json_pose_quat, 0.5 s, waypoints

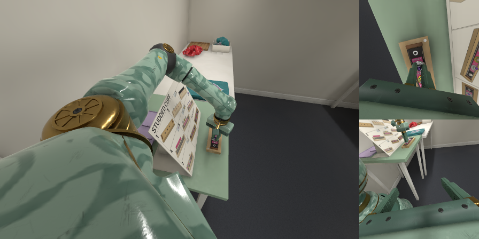R 276 -215 71, 42 81 -42, 89 -45 3, 110. L 468 329 41, 0 0 -100, -33 94 0, 12. Base. Head 60 45. Camera 110 71 568, 36 62 -70, 87 -50 0
{"right": {"position": [0.276, -0.215, 0.071], "rotation": [0.272, -0.712, -0.450, -0.465], "gripper": 0.110}, "left": {"position": [0.468, 0.329, 0.041], "rotation": [0.002, -0.167, 0.986, -0.002], "gripper": 0.012}, "base": [0.000, 0.000, 0.000], "head": [1.049, 0.779]}

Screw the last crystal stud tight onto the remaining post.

{"right": {"position": [0.276, -0.215, 0.070], "rotation": [0.271, -0.712, -0.450, -0.466]}, "left": {"position": [0.469, 0.329, 0.040], "rotation": [0.003, 0.379, 0.925, -0.003], "gripper": 0.000}, "base": [0.000, 0.000, -0.001]}
